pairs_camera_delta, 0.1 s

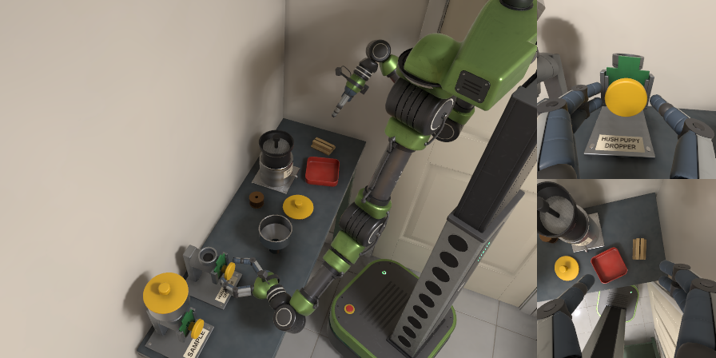R 265 -271 1667, -29 49 82, 50 -65 57, 90, tips 0 -54 146, 12 53 147, -12 53 147. L -115 285 1405, -91 -29 29, 41 -69 60, 65, tips 0 42 145, 12 -41 146, -12 -41 146. Base. Camera 1376, -1 -66 -75

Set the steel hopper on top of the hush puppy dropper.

R: position x=+0 y=+0 z=+0 grip=+1 thumb thumb_x=+0 thumb_y=+0 thumb_z=+0 index index_x=+0 index_y=+0 index_z=+0 middle middle_x=+0 middle_y=+0 middle_z=+1 | L: position x=+12 y=+2 z=-3 rotation rx=-0.2 ry=+0.4 rz=-0.3 grip=+1 thumb thumb_x=+0 thumb_y=+0 thumb_z=+0 index index_x=+0 index_y=-1 index_z=+0 middle middle_x=+0 middle_y=+0 middle_z=+0 | base forward=+0 left=+0 turn_left=+0.0
